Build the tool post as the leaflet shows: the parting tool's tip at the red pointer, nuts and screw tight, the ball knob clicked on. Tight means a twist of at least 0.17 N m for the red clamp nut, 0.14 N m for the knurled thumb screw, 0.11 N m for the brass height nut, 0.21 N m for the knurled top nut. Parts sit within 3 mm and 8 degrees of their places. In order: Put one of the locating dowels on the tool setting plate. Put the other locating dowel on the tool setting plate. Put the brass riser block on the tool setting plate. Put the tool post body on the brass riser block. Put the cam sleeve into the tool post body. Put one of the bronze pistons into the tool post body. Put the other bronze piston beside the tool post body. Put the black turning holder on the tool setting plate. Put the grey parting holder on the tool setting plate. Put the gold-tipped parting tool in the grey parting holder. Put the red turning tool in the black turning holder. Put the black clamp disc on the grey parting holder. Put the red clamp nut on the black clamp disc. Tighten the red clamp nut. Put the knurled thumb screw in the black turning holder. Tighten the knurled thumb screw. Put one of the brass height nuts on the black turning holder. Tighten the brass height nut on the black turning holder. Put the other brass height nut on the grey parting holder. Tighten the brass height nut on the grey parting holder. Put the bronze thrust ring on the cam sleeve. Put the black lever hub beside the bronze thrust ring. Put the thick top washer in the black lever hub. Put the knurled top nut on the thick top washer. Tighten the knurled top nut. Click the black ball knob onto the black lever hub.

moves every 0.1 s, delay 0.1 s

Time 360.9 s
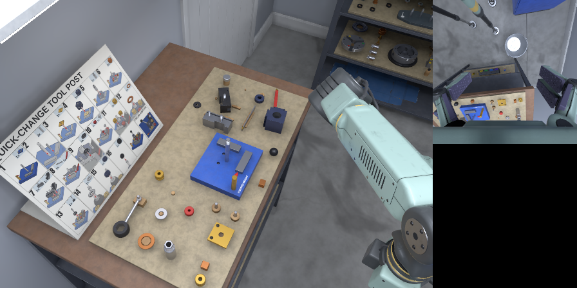C553 R567662297500600500443500418120e562632382

hold
B505500503
B518501511
B533502520
B544503527
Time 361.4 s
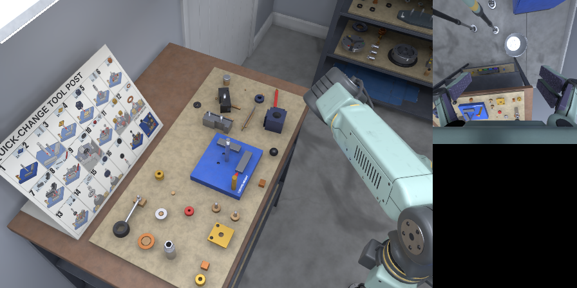C553 R564662297500600500445500416120e559632382

B544502527
B534502521
B517501510
hold
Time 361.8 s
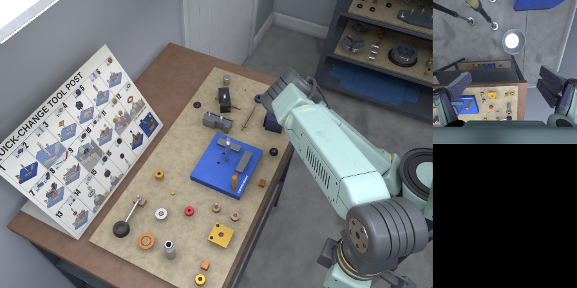C553 R549662298500600500451500413120e538632382

hold
hold
hold
hold
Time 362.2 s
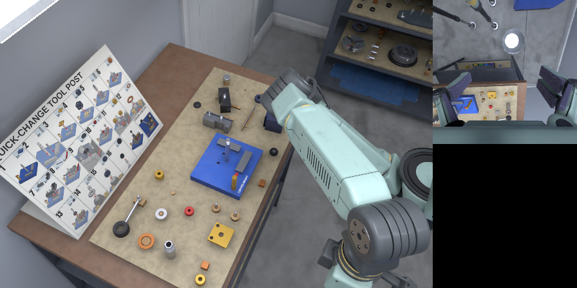C553 R550662298500600500451500413120e537632382

hold
R496505507500504500460
R490511516500508500460
R484518527500514500460
R478524536500519500460
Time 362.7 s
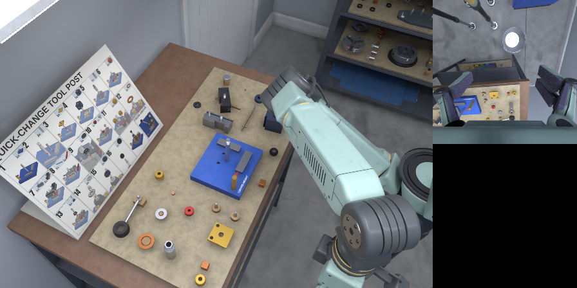C553 R548664301500600500446500416113e538634386

R476526540500521500460
R476526540500521500460
R475527540501521500460
R474528541501522500460
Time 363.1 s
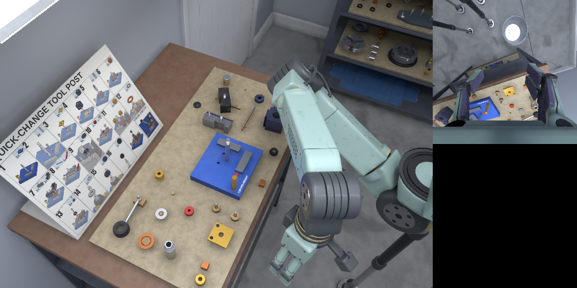C553 R539675318500600499423500436078e545643404

R475527540500521501460e527515533
R475527541500521501462e536503532
R476526540501521500500e534500526
R475527541501522500500e528507522
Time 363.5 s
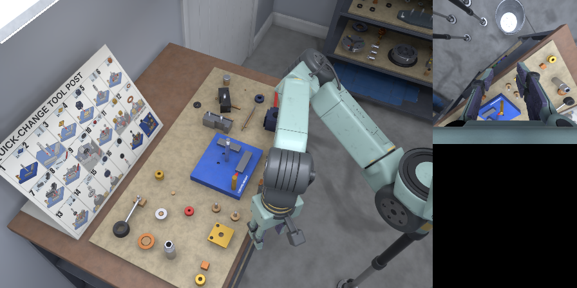C553 R528688336500600499407500464041e558649419

R475527541500521501500
R476527540500521501500
R481522532501517501500
R486516522501512501500
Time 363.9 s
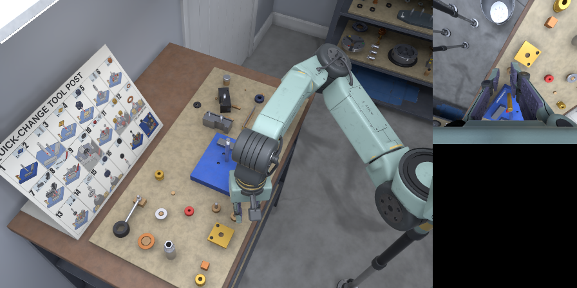C553 R517700355500600499400500496022e569654427

R492509511
R497504503
R500501499500500500500
hold
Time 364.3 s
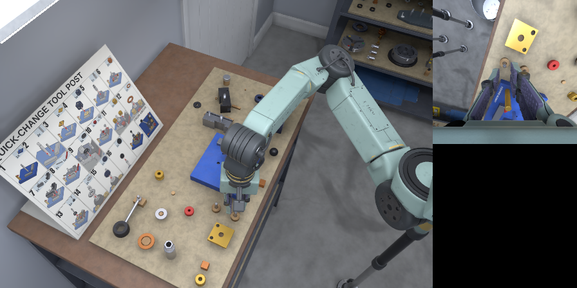C553 R514705361500600500400500507022e572656429

hold
R500500500
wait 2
R500503500
R500506500
R500510500
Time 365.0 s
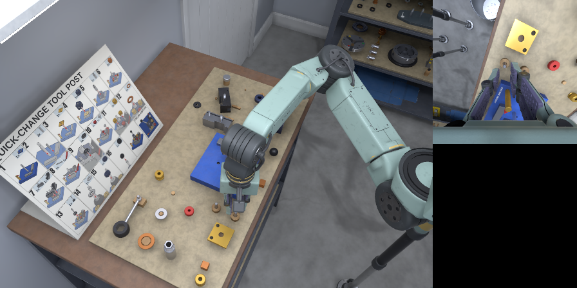C553 R514705361500600500400500507022e572656429

R500513500
R500511500
R500508500
hold
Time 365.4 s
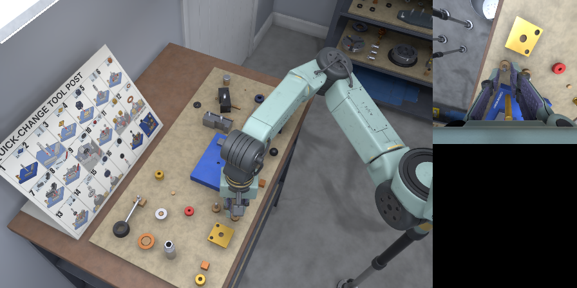C553 R514710361500600500400500507022e571658430

hold
R500500500500500500478
hold
hold
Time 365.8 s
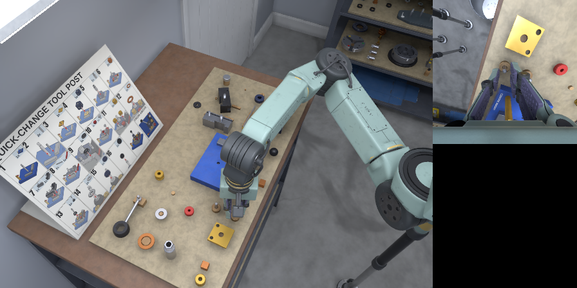C553 R514711361500600500400500507022e571659430

hold
hold
hold
hold
